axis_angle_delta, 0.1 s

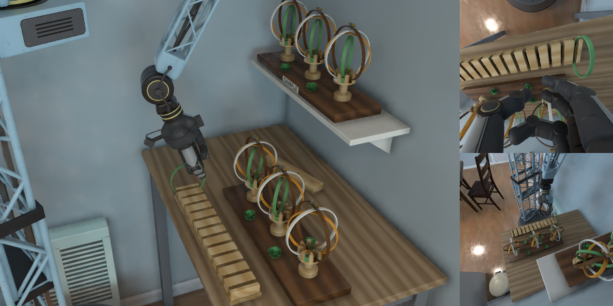R 399 -209 194, 29 -21 -93, 60 80 1, 17, tips 0 -21 176, 30 18 178, 0 19 178, -30 -25 119. Base. Camera -367 -1114 949, 60 61 -51, 71 -70 0

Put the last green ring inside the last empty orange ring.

position: 0.1 5.5 -1.0; rotation: 0.13 0.32 0.94 5.5; gripper: 1.7; thumb: 0.0 0.0 0.1; index: 0.0 0.0 0.0; middle: 0.0 0.0 0.0; ring: 0.0 0.0 0.0
base: 0.0 0.0 0.0
